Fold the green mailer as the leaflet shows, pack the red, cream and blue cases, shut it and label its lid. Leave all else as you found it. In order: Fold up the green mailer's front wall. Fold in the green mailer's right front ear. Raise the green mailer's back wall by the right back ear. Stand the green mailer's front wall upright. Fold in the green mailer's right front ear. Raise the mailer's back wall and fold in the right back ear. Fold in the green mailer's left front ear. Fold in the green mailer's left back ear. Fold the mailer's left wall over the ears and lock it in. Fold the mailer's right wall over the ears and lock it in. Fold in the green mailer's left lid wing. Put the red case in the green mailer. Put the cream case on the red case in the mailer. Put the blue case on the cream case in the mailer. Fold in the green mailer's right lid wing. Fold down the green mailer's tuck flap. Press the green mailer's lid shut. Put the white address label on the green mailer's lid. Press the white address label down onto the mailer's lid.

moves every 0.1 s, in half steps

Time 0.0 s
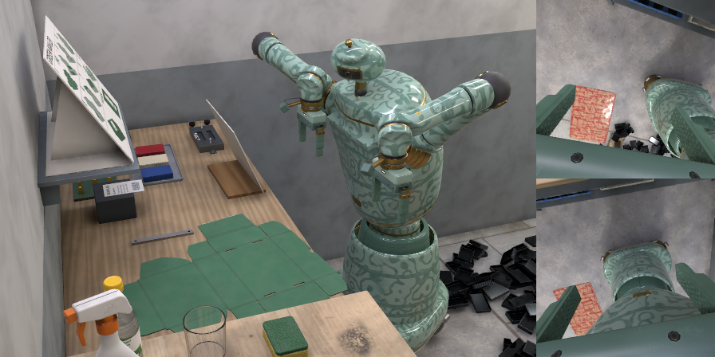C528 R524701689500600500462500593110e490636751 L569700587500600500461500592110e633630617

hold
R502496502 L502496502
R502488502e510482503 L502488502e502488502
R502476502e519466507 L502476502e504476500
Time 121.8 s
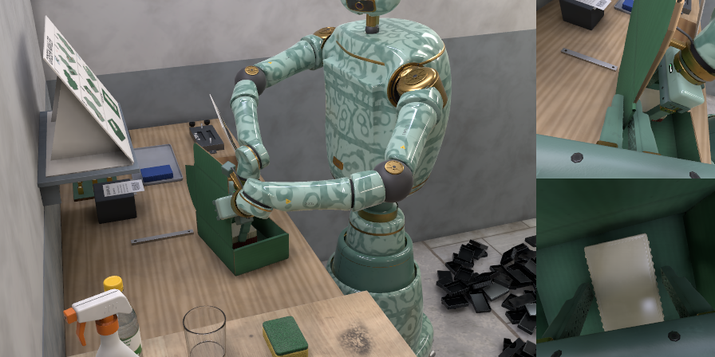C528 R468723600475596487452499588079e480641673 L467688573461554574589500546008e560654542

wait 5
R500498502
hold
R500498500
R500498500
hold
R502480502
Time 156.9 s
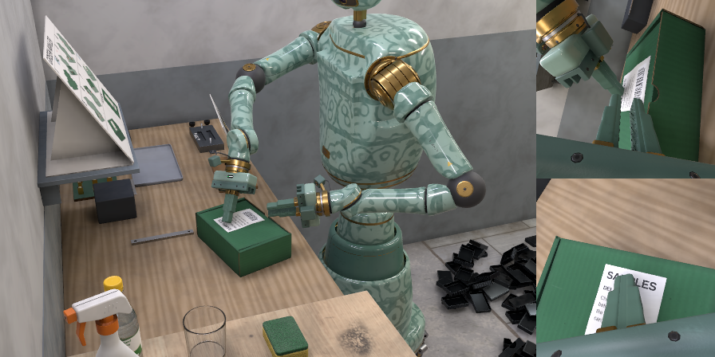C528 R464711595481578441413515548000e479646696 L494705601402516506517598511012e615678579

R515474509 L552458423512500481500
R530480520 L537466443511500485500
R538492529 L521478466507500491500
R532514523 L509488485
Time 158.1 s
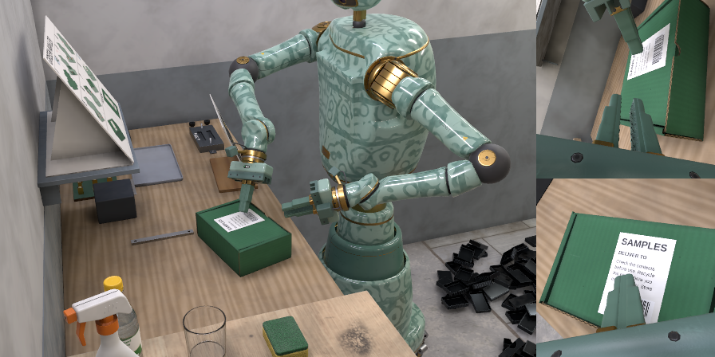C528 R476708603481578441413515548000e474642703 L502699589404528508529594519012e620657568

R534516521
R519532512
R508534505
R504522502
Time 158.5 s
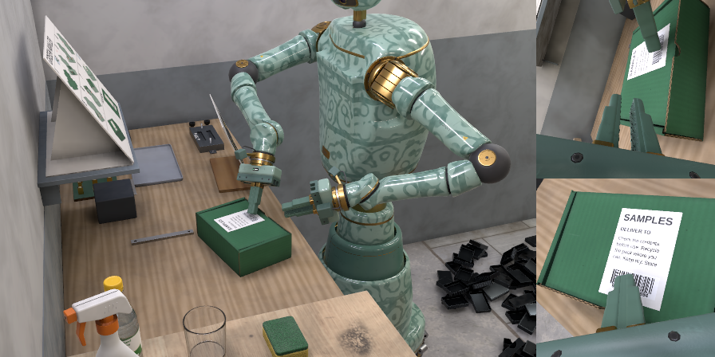C528 R481713606481578441413515548000e474646704 L502698589404528508529594519012e620657568

R502504502
R502482502
R502460502e492464501
R502462502
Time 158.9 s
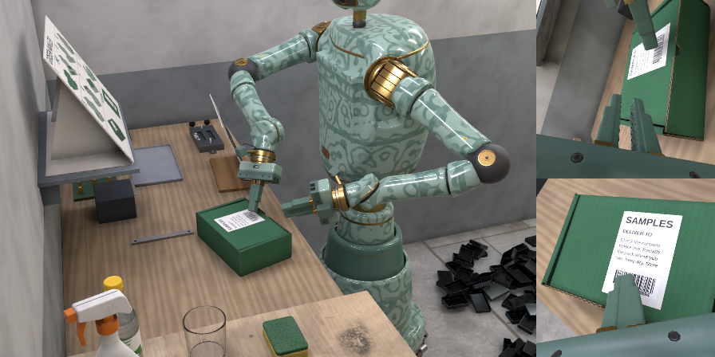C528 R481709606481578441413515548000e473643704 L502699588404528508529594519012e620657568

hold
R500498500
hold
hold
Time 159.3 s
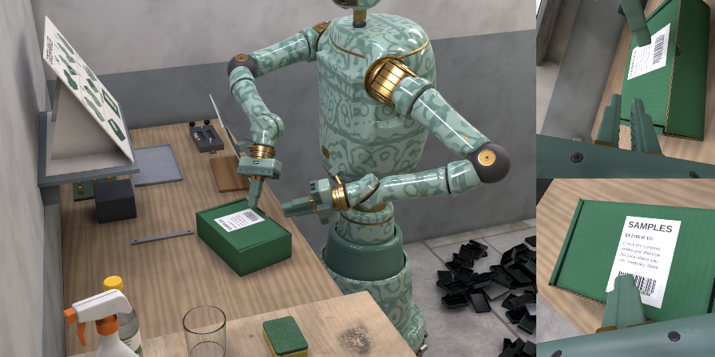C528 R481707606481578441413515548000e473641704 L502698589404528508529594519012e620657568

hold
R497458508 L500490500493510507500
R490416521500500500510 L500484502487520513503
R487400531502504498500 L499482508481528516500
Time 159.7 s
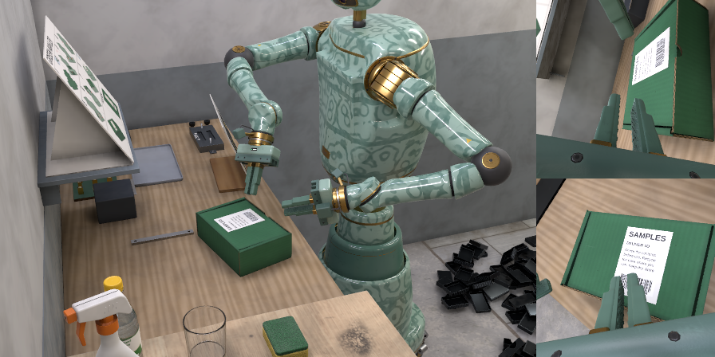C528 R480695609481578441414515548010e471636707 L502696589404523516524597510015e623661572

R485406539504510496512 L493482517479532518505
R482416548503518494500 L486484527478536520500
R480426556505524492508e491428537 L481486538476540520505
R481436560507528489500 L480486544474542520500
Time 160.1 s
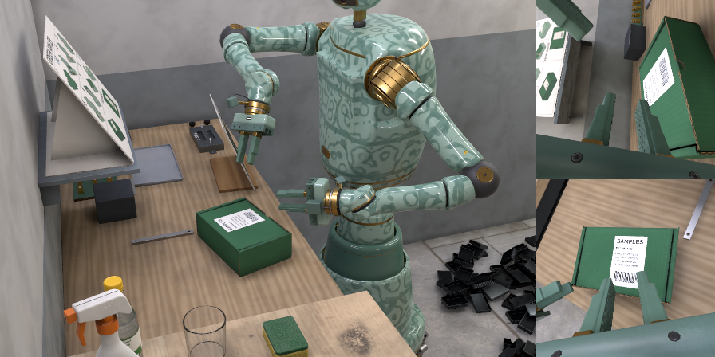C528 R476678619477581446422518560027e467621715 L499693595409513538509599487025e621675582

R481440560507530489506 L480488546474542522504
R481442562507530489500 L478488546474542522500
R479440564507528489506 L476488546474542522504
R475442564507528489500 L476488548474540522500
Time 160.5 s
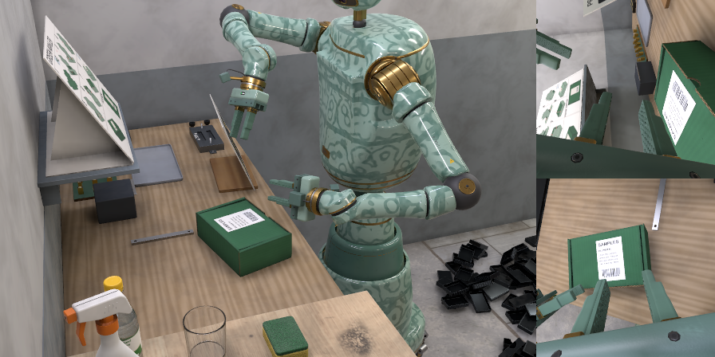C528 R471666632472585456439520576039e467608724 L494691605423509563485594469033e610680577

R473446564507526491506 L476488550474540522503
R467452567507522493500 L474490554474542520500
R462458569508520495506 L471490559474542520504
R452464574508514499500 L465490565474540522500
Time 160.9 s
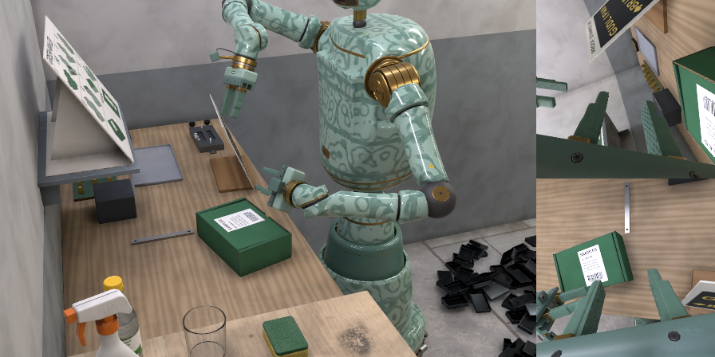C528 R464656647470588464452518586051e469599735 L488689617444512582459582460040e593681570

R446470577506508503506 L464490571474540522500
R440478577506504505500 L462490577474540522500
R434484578509502507505 L462490579474538520504
R432486578509500509500 L460492580476538520500
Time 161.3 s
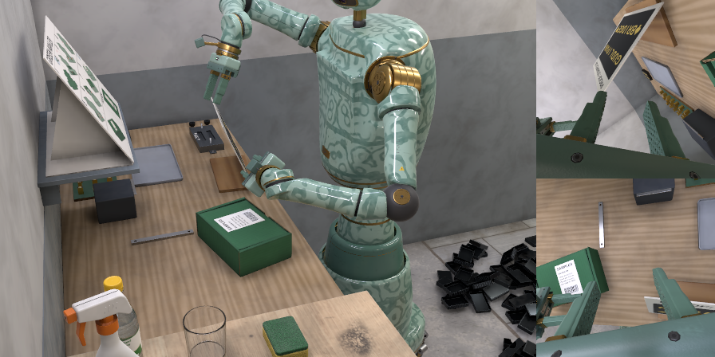C528 R450651663465589470454512588062e469598750 L479687633467522592435565461044e571682568

R434486578507500509506 L460492580476538520500
R434486578507500509500 L461490581474538522500
R434486580507498509513 L461490581474538522506
R434486578507498509500 L461492581476538522500
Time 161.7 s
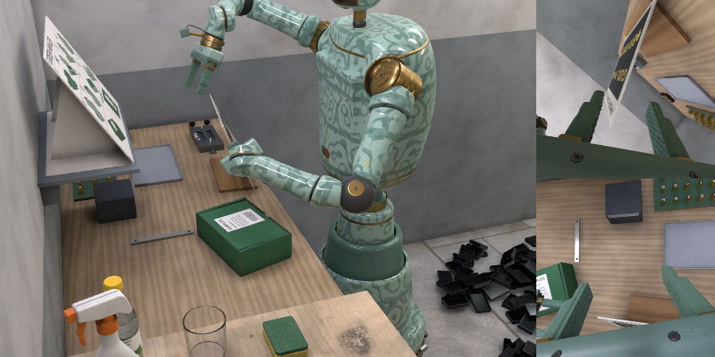C528 R436649680459587473452504588081e471601764 L470686651490536593416547473050e546679573

R440486571507500509500 L464492575476536520500
R464490545 L478494546485522511500
R487496515502500502500 L493496515494506504500
Le500506504
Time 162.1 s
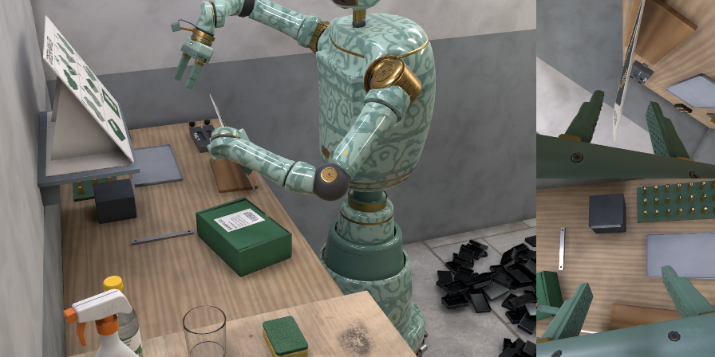C528 R429647688457587475452500587081e473604771 L466685659500544590410538481050e531674579

hold
hold
hold
hold
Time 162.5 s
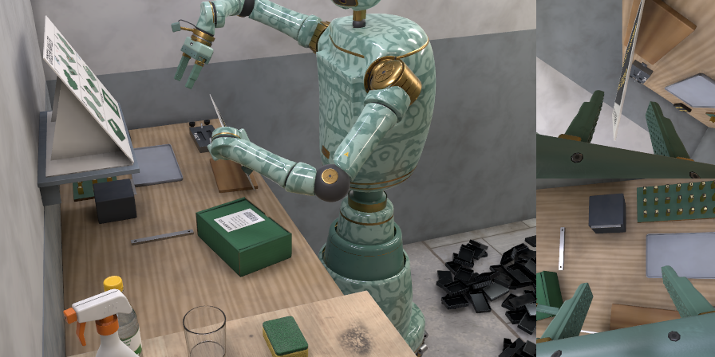C528 R429647688456587476452500588081e473604770 L466685659499544590410538481050e531675580

R504498498
hold
hold
hold
L502512524
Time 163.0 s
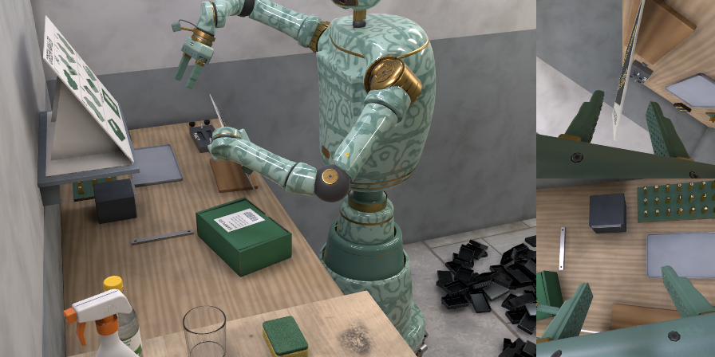C528 R429647688456587476452500588081e473604770 L466685659499544590410538481050e531675579

L502524550500500500496
L501528562
L501526560500500500496
L502522550
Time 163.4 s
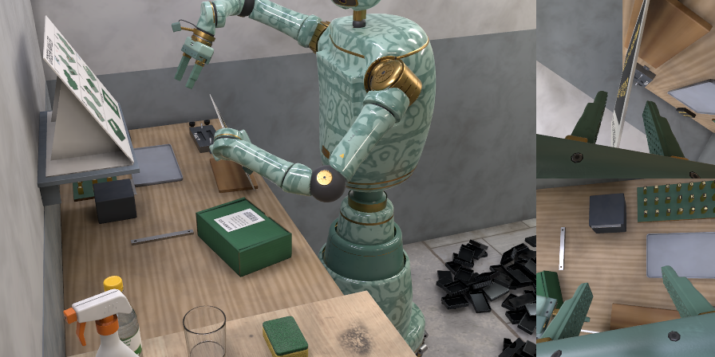C528 R429647688456587476452500588081e473604770 L466691670500543590410538481042e529679586

L501516536500500500496
L502508520
L500502506500500500496
hold
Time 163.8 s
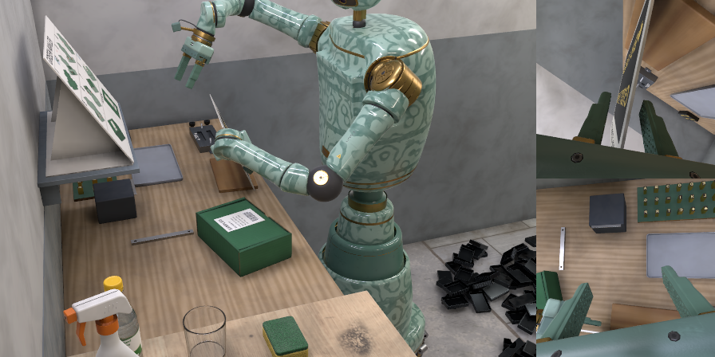C528 R429647688456587476452500588081e473604770 L466693675500543590410539481034e528680589

L500500500500500500496
hold
L502500502500500500496
L502498500
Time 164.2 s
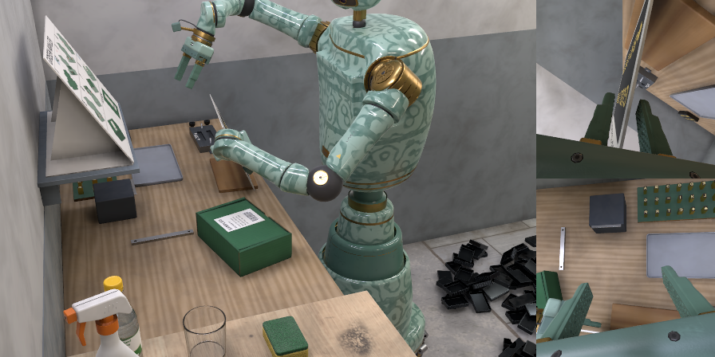C528 R429647688456587476452500588081e473604770 L466693675500543590410539481026e528680589

L502498500500500502496
hold
L500500500500500500496
hold
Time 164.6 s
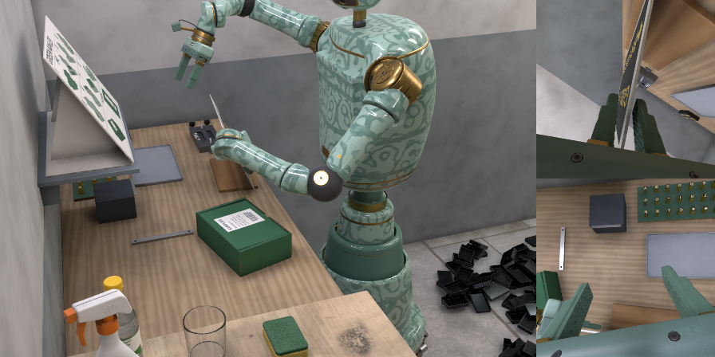C528 R429647688456587476452500588081e473604770 L466693675500543590410538481018e528680589

L500498500500500500496
hold
L502498500500500500496
hold
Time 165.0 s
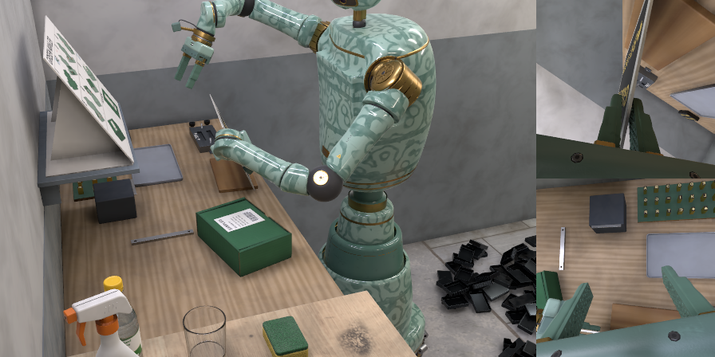C528 R429647688456587476452500588081e473604770 L466693675500543590410538481010e528680589

L502500500500500500497
hold
L500500502500500500497
hold
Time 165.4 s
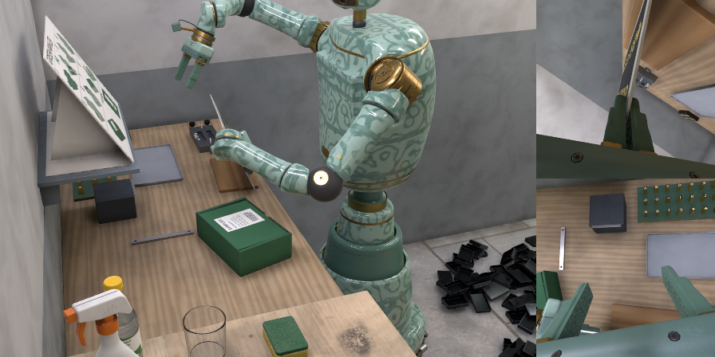C528 R429647688456587476452500588081e473604770 L466693675499543590410538481003e528680589

hold
hold
L502498500
L502498500500500500505
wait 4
L506496496500498500500
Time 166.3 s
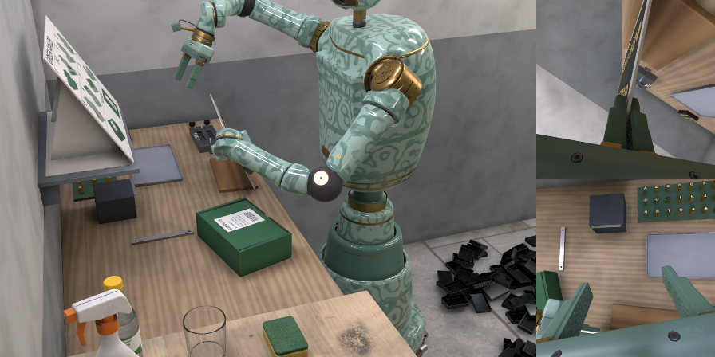C528 R429647688456587476452500588081e473604770 L466693675499544590410538481003e528680589

L511496489500496500500
L515496485500492500500
L517496483502492500500
L519496482502492500500
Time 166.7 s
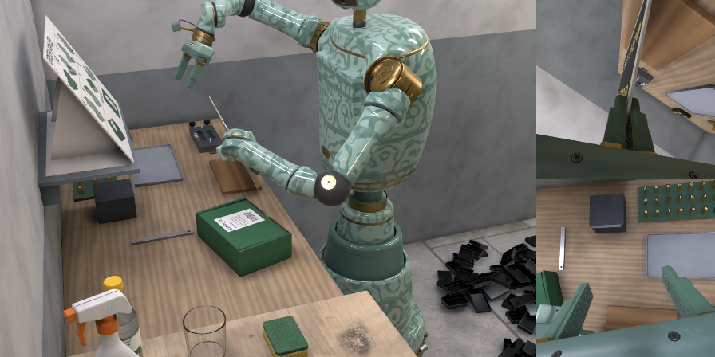C528 R429647688456587476452500588081e473604770 L470693672494544589411538475003e532681586

L516496481502492500500
L518498480502490500500
L519498482502490500500
L517500485502494500500
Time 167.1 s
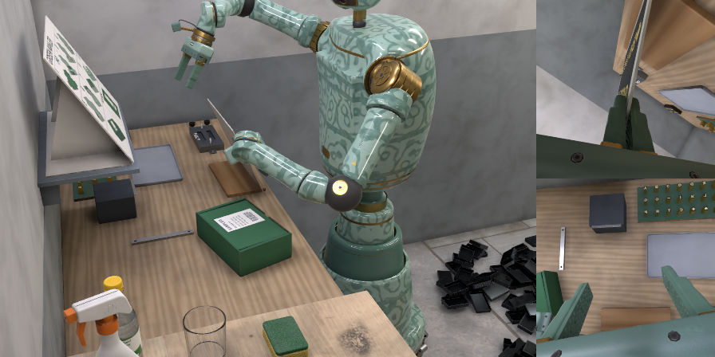C528 R429647688456587476452500588081e473604770 L473693668488544589413538469003e539683581

L511500487502496500500
L505500494502496500500
hold
hold
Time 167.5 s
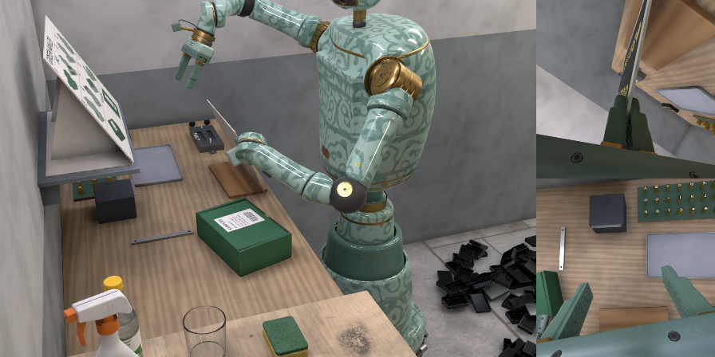C528 R429647688456587476452500588081e473604770 L474693667486544589414538467003e542683580

L502500500502500500490
L502502500502500500532
hold
L500500500500500500500
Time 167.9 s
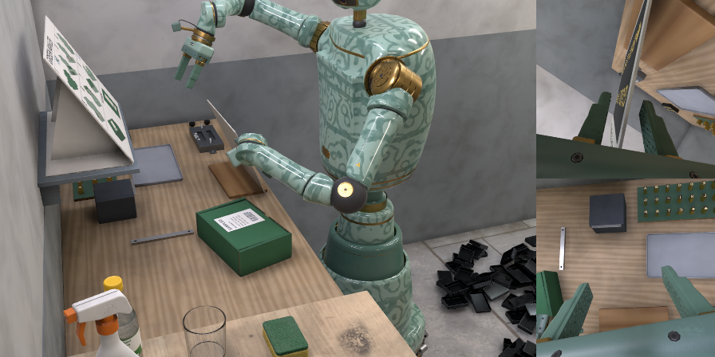C528 R429647688456587476452500588081e473604770 L474693667486543589414538468035e542683580

hold
L502498496
L506486473
L510472445500500500505e522486470
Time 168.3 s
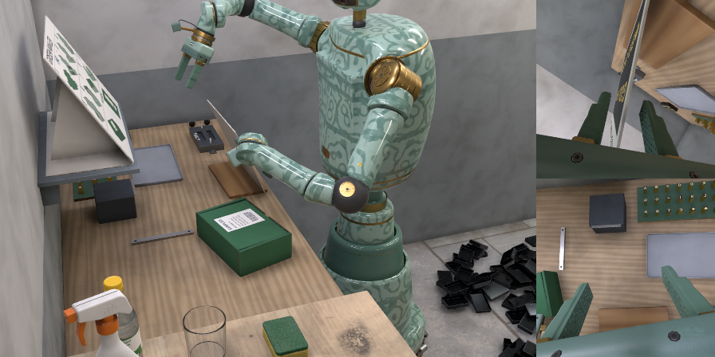C528 R429647688456587476452500588081e473604770 L475691663486544589414538467035e543683578

L514464431
L516464428500498500507
L526460426500492500500
L538458421500486500507
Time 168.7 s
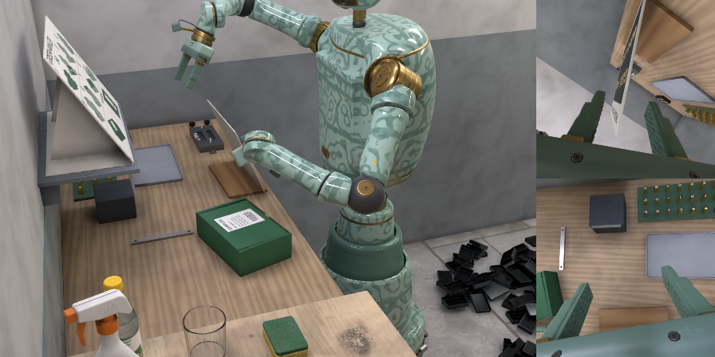C528 R429647688457587476452500588081e473604770 L479683646482544588415538463054e551677569

L549456418502480500500
L555454417502474500508
L557454417500472500500
L558456421500474500518e613436461
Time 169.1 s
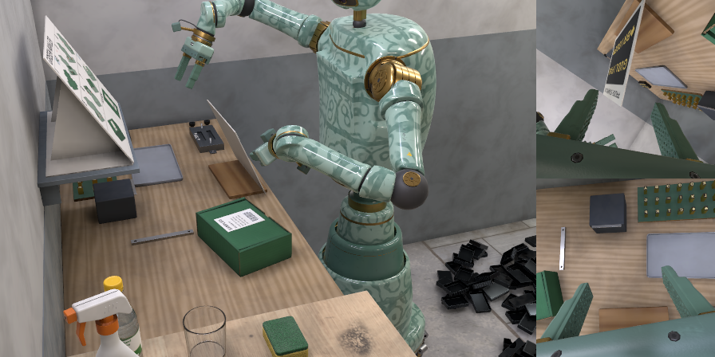C528 R429647688456587476452500588081e473604770 L491673628465544583424538448076e572668557

L549462432502478500500e602430470
L541468442502482500500e586418475
L534472451500484500500e575436488
L523482468500490500500
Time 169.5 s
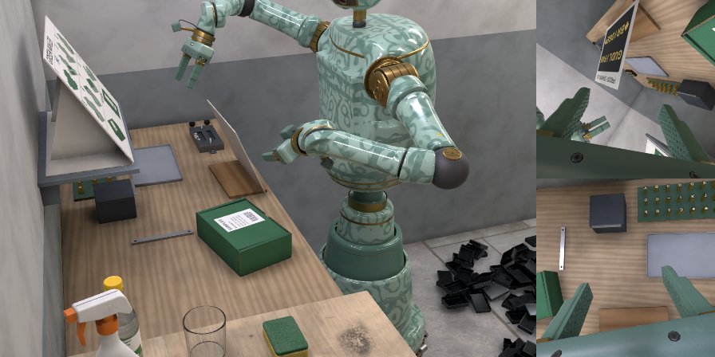C528 R429647688456587476452500588081e473604770 L500667617454544578431538438080e592652552

L511494487500496500500
hold
R500500500
hold
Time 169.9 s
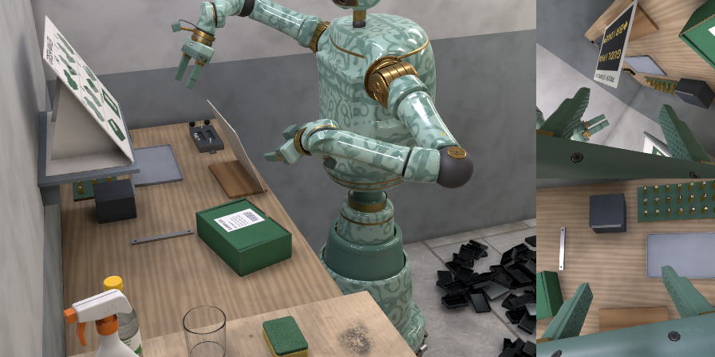C528 R429647688456587476452500588081e473604770 L500667616454544577432538438080e594652553

hold
hold
hold
hold
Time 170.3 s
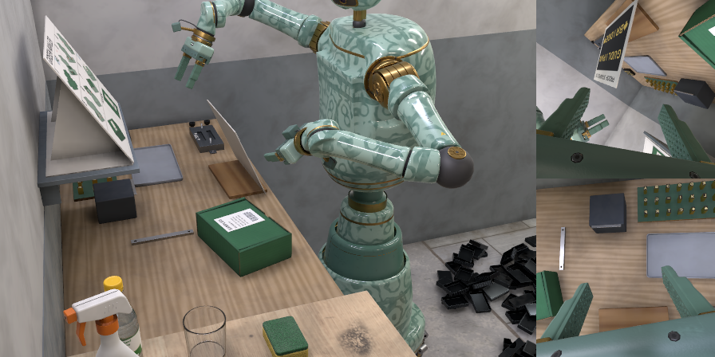C528 R429647688456587476452500588081e473604770 L500667616454544577432538438080e595652553

hold
hold
hold
hold
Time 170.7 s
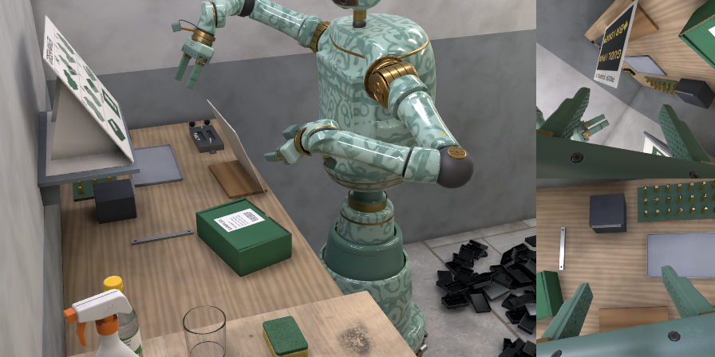C528 R429647688456587476452500588081e473604770 L500667616454544577432538438080e595652553

done
